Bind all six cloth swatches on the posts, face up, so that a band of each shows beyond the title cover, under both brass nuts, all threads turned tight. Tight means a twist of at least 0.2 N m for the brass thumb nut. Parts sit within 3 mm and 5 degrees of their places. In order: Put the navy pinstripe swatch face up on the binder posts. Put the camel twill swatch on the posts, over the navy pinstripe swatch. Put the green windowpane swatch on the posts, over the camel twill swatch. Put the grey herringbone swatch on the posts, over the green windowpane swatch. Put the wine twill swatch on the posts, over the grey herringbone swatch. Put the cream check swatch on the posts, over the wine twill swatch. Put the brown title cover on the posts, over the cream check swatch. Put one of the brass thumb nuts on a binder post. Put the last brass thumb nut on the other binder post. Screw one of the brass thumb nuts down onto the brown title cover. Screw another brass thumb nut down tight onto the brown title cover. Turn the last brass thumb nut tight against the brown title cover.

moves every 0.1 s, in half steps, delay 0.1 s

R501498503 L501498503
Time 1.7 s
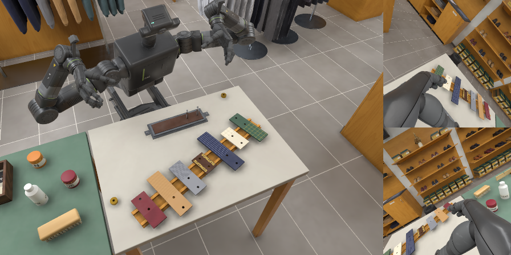C550 R417661429589541483483496401096t515488623i521606624m504606625r487607622l472604602e333705448 L522656481453532418413466536096t515512623i521394624m504394625r487393622l472396602e568683566

R498492503 L498490503
R496476507498500499500e500484500 L496476507498500499500e496488495
R494458508e499468504 L494458508e491474496
R494444508497500498500e496452509 L493442510497500498500e487462501
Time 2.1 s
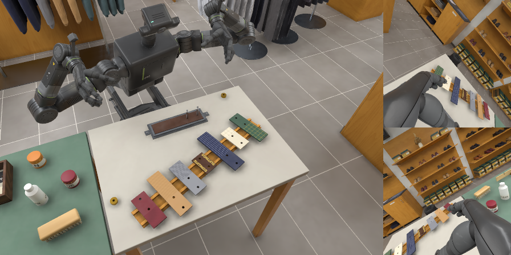C550 R416657430590541483483496402096t515488623i521606624m504606625r487607622l472604602e333702448 L521651481453532417413467536096t515512623i521394624m504394625r487393622l472396602e567680565

R497444508e493446510 L497442508e487460498
R501450503e493450510 L501452503e488466497
R502452501e493450510 L501454498e487464501
R500458500e495458511 L500458500e487464508
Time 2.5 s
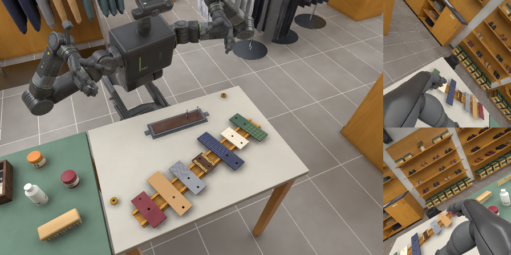C550 R416646431590540483483495402096t515488623i521606624m504606625r487607622l472604602e331691450 L521640482454531417413468537096t515512623i521394624m504394625r487393622l472396602e564672566

R499458502e495458511 L501460503e487466508
R500458500e495458511 L502460501e487466508
R502460501e495456511 L503460499e487466506
R503464499502500501500e496460509 L503464499502500501500e488470504
